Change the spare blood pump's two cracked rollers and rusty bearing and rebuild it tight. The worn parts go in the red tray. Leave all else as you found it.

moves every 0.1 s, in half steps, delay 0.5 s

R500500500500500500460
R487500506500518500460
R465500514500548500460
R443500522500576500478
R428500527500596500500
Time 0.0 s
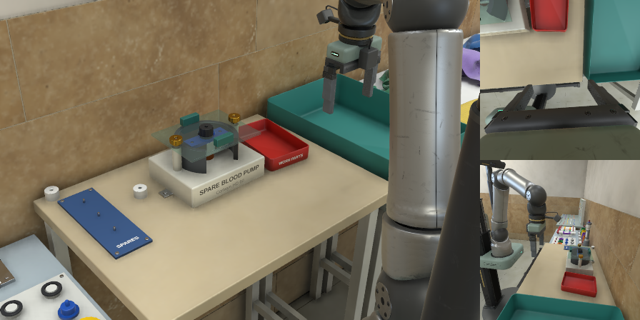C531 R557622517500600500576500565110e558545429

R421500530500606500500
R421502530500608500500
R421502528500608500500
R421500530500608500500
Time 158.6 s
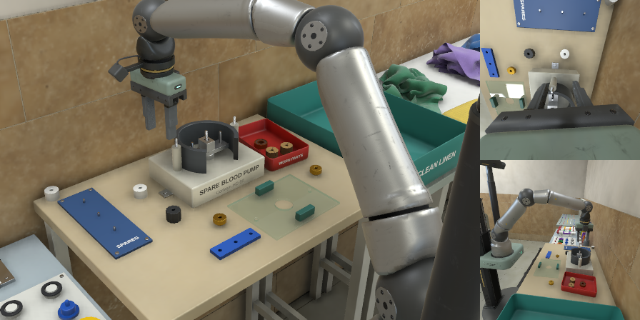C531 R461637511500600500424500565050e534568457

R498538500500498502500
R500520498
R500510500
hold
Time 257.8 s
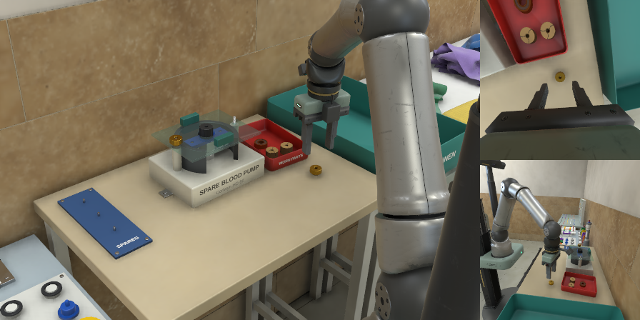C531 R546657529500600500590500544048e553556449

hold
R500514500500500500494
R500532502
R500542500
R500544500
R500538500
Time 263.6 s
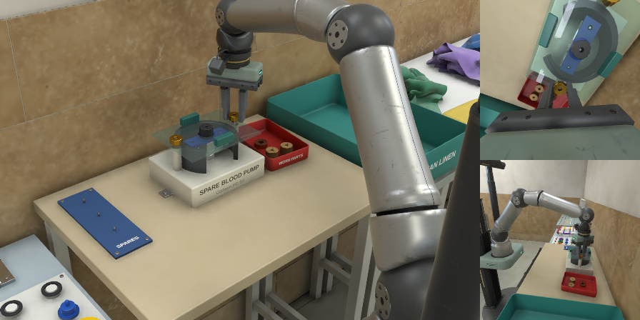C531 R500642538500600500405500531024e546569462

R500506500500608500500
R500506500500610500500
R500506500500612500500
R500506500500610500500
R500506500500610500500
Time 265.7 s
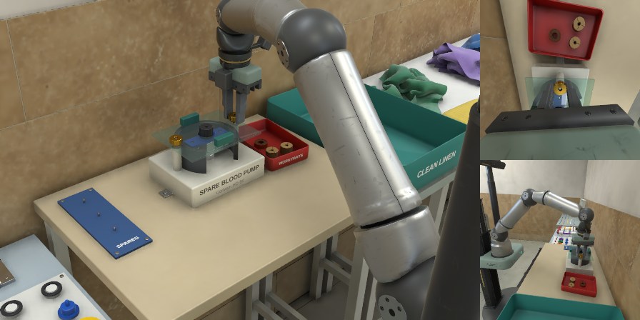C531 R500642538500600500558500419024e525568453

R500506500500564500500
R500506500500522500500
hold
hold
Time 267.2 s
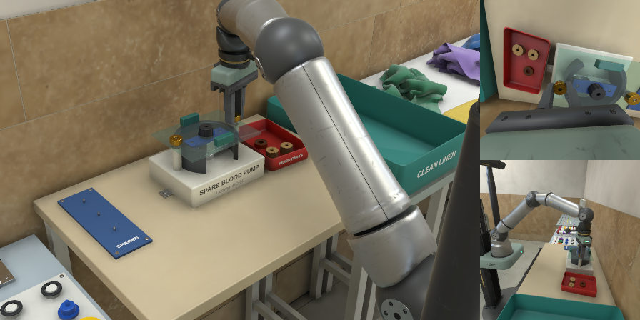C531 R500642538500600500443500418035e519570450

R500504500500398500500
R500500500500396500500
R500498500500398500500
R500500500500398500500
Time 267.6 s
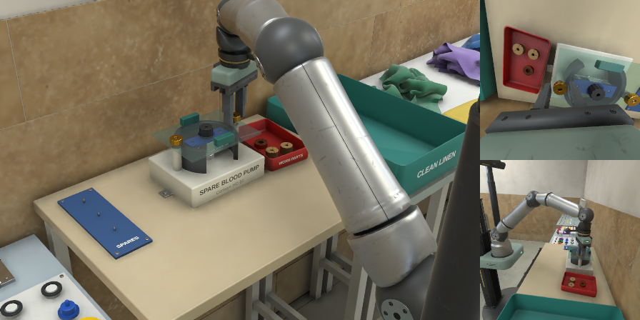C531 R500643538500600500448500415035e519570451

R500500500500398500500
R500500500500398500500
R500500500500398500500
R500500500500398500500
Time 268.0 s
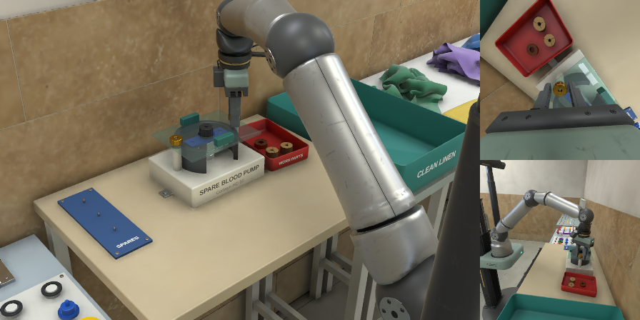C531 R500643538500600500527500404035e525568452

R500500500500398500500
R500500500500398500500
R500500500500398500500
R500500500500398500500
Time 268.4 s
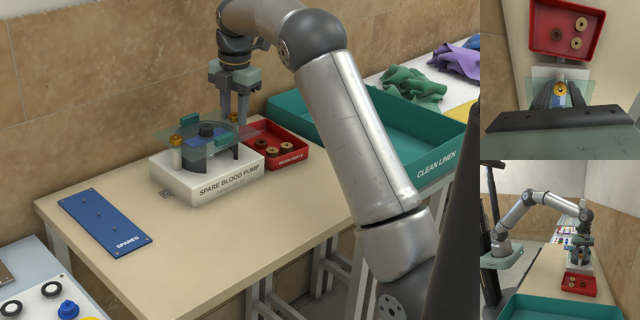C531 R500643538500600500587500451035e529567454

R500500500500398500500
R500500500500398500500
R500500500500398500500
R500502500500398500500
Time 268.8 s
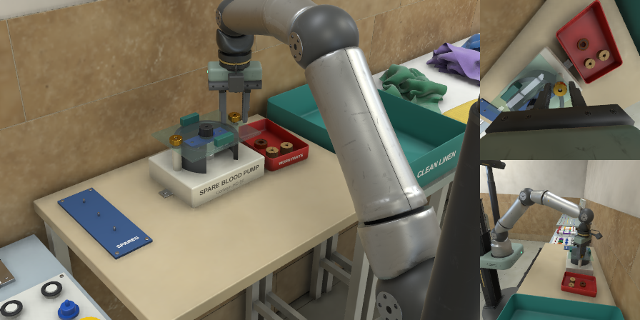C531 R500643538500600500596500527035e534567456

R500502500500398500500
R500500500500398500500
R500500500500398500500
R500500500500398500500
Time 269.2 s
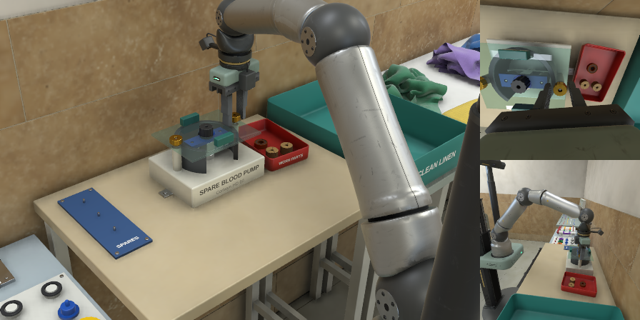C531 R500643538500600500549500587035e538567458

R500500500500398500500
R502500500500416500500
R502500500500454500500
R500500500
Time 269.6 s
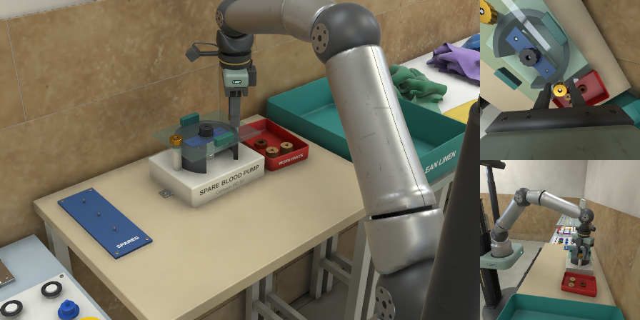C531 R500643538500600500482500598035e541567459

hold
R500500500500502500465
R500500500
R500500500500500500500
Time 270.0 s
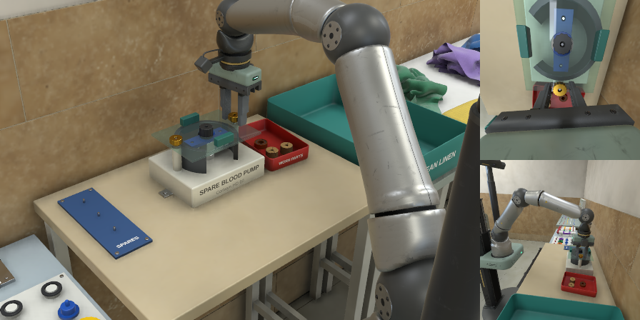C531 R500643538500600500421500561035e545568462

hold
R500500500500516500500
R500500498500556500500
R500500498500590500500
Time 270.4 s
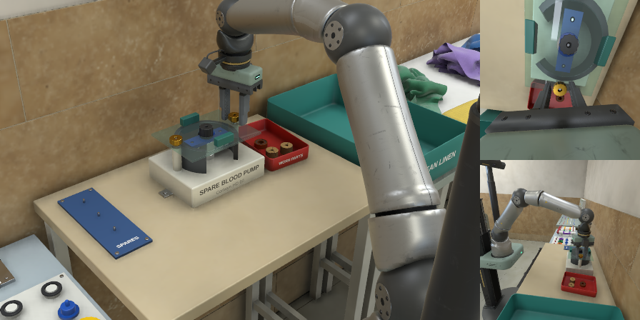C531 R500643538500600500418500557033e545568462

R500500500500602500500
R500500500500602500500
R500500500500602500500
R500500500500602500500
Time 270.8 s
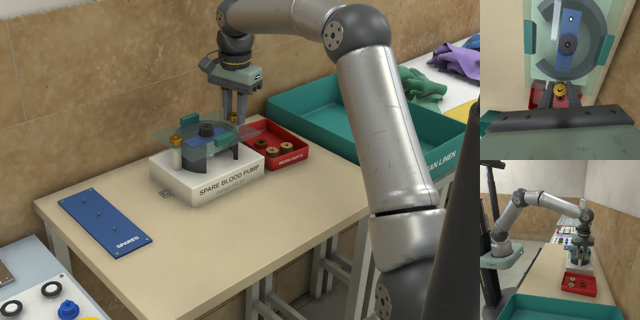C531 R500643538500600500421500561024e545568462

R500500500500602500500
R500500500500602500500
R500500500500602500500
R500500500500602500500
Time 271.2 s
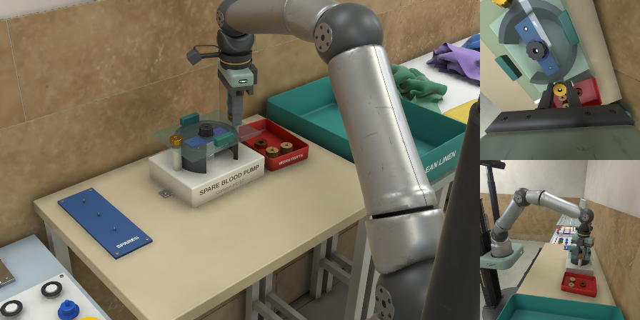C531 R500643538500600500481500598024e541567459

R500500500500602500500
R500500500500602500500
R500500500500602500500
R500500500500602500500
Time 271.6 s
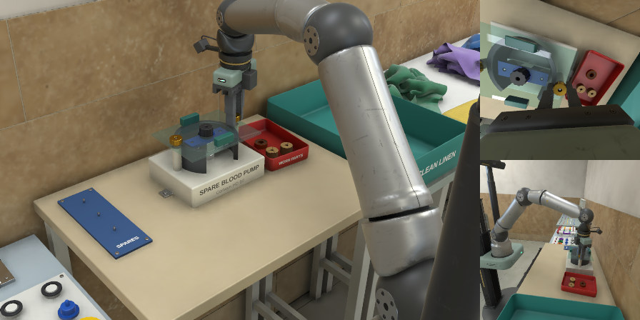C531 R500643538500600500564500577024e536567457

R500500500500604500500
R500500500498602500500
R500500500498602500500
R500502500500602500500
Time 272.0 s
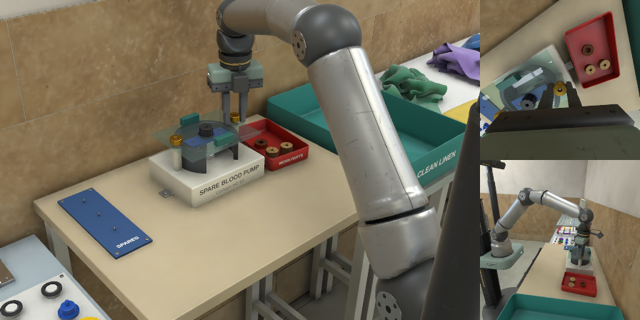C531 R500643538500600500598500519024e532567455

R502502500500602500500
R502502500500602500500
R502502500500602500500
R502502500500602500500
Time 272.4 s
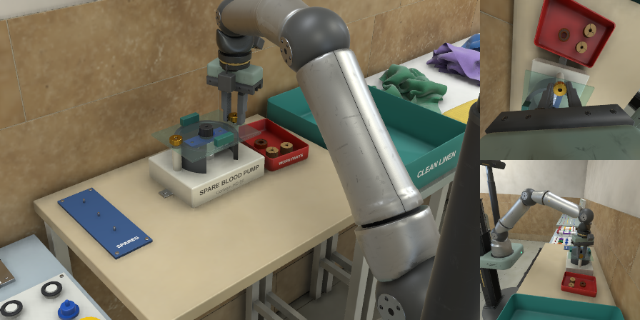C531 R500643538500600500577500436024e527568453

R502502500500602500500
R502502500500586500500
R502502498498546500500
hold
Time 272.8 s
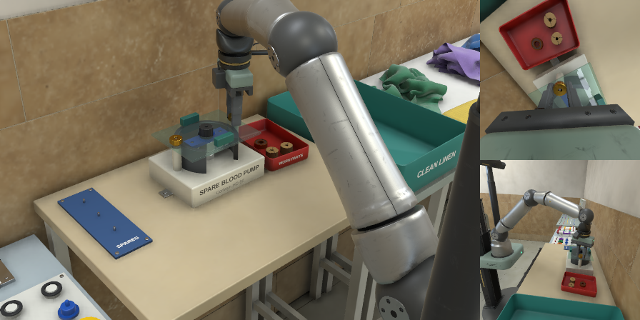C531 R500643538500600500519500402024e523569452

R500502498500502500500
hold
hold
R500500500500500500500
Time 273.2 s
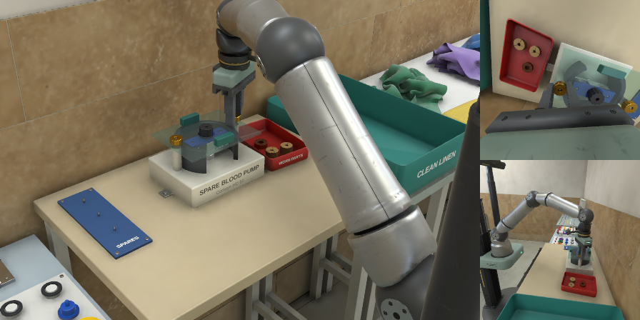C531 R500643538500600500445500416024e519571451

hold
hold
hold
R500500500500500500511
